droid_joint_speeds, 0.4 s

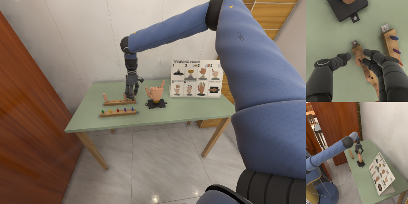R joints 118 24 -123 95 -63 23 22, 828 -102 72, 1 6 -100, -75 66 3, 30, tips 0 -27 177, 15 26 178, -15 25 178. Torso joints 496. Base. Head -18 39. Camera 138 -31 563, 73 -24 -64, -32 -95 0

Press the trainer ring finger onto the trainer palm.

[-0.04, -0.01, 0.00, 0.00, 0.02, -0.06, -0.01, 0.88, 0.000, 0.018, 0.000, 0.000, -0.011, 0.000, 0.000, -0.014, 0.000, 0.000, 0.000, 0.000, 0.000, 0.00, 0.00]
